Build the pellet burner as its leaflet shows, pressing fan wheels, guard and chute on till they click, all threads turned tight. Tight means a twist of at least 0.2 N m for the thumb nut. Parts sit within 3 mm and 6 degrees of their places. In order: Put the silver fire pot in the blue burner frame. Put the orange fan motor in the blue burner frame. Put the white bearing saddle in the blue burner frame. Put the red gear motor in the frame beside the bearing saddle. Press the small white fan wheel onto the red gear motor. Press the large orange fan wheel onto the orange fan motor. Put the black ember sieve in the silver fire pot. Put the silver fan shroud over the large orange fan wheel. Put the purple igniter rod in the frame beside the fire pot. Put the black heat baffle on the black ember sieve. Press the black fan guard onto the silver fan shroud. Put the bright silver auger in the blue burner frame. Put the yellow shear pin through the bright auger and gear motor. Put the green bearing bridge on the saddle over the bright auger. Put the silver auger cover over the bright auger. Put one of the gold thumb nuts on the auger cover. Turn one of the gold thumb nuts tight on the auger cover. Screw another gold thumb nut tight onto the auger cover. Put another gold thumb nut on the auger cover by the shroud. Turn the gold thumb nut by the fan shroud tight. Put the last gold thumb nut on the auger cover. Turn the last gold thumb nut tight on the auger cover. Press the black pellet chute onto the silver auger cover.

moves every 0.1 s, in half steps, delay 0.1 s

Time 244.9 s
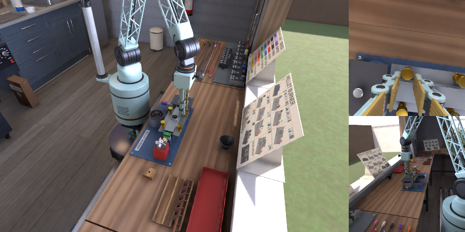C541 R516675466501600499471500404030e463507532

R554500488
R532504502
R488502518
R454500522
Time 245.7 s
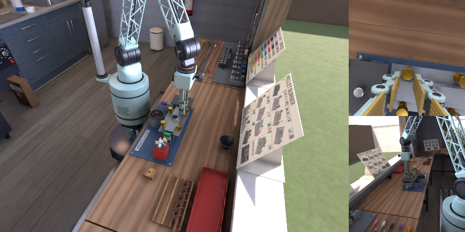C541 R516675466501600500471500404030e463507532

R528500497
hold
R503500499
hold
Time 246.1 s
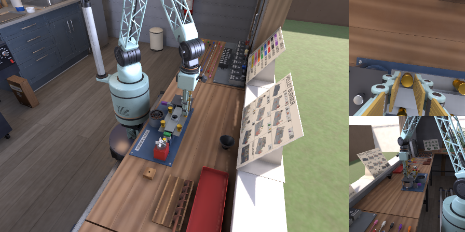C541 R520675466500600500471500404030e466508531

R500500500500500500470
hold
hold
hold
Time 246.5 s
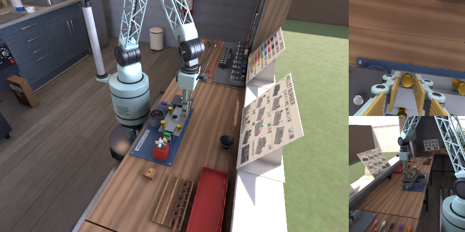C541 R520675465500600500471500404026e466508531

hold
R500500500
hold
R500500500501524498500
R500500500501558498500
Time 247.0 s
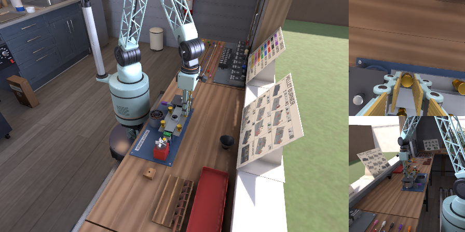C541 R520675465500600500470500405024e466508531

R500500500500582500500
R500500500500588500500
R500500500500582500500
R499500502501550498500
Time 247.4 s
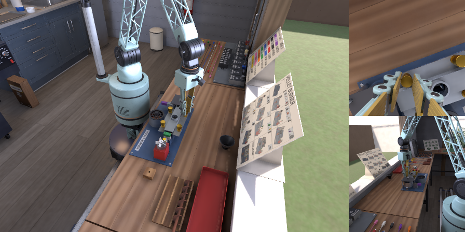C541 R520675465500600500424499435025e466508531

hold
hold
R501500498500508500500
R501502498500536500500
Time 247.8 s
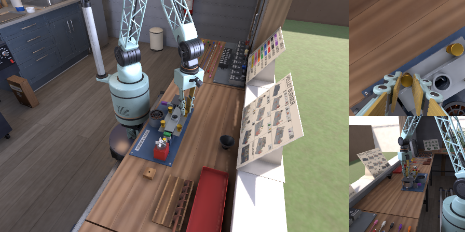C541 R520675465500600500416500446024e465508531

R500506500500568500500
R500506500500586500500
R499506502500590500500
R501506503501590498500
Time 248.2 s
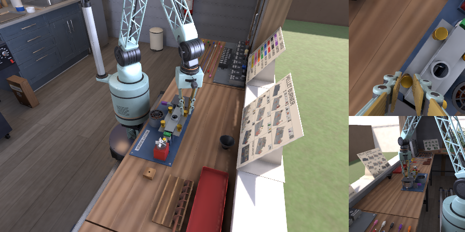C541 R520676465500600500400500490025e466508531

R502506501500590500500
R501504498500588500500
R500504500501588498500
R501504503501588498500
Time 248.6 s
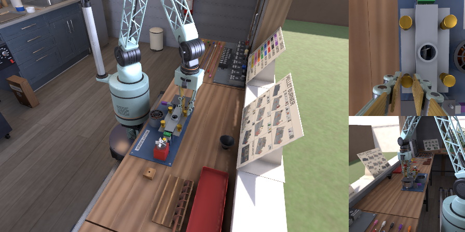C541 R520676465500600500414500550025e466508531

R502504501502590501500
R501504498502588504500
R502504501499570497500
R500502500499536497500
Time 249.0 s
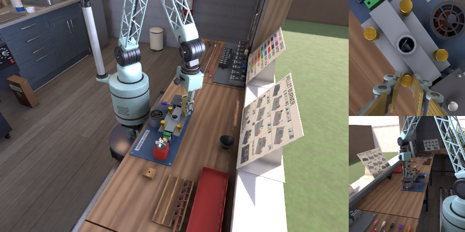C541 R520676465499600500458500591025e466509530

R500502500
hold
R500502500500504500500
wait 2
R500502500500504500512
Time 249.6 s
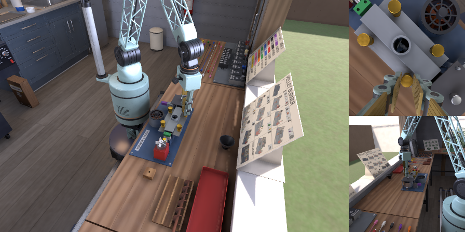C541 R520676465500600500466500594024e466508531

hold
hold
hold
R500490500
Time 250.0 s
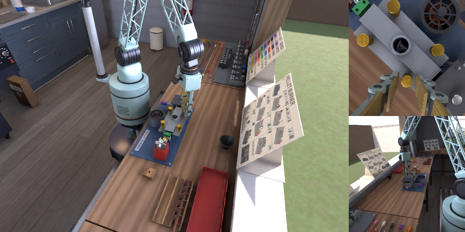C541 R520676465500600500467500595037e466508530

R501472498
R510462492500502500500
R522468481500504500500
R545484465502508501500
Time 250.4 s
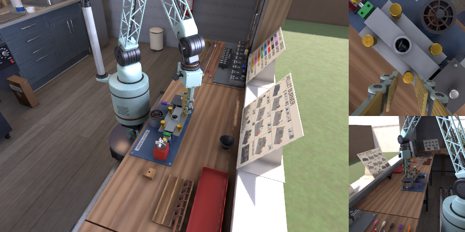C541 R521670464501600499468501595037e464507533

R566498448502514501500
R589512432500518500500
R600522423500520500500
R605526419498520499500
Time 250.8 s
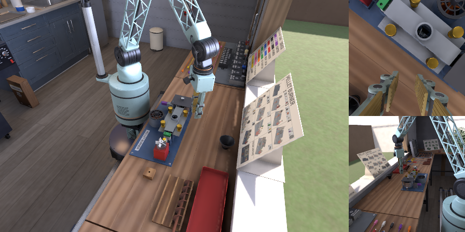C541 R535670453499600501479499598037e472513525

R607530418498522499500
R602528424498520496500
R598528426496520495500
R584524436496518495500
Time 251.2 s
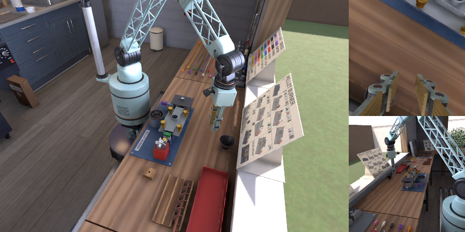C541 R557676436498600502494498600037e489527510

R570520446496514495500
R554520459496510495500
R538518473496506495500
R524514482496504495500
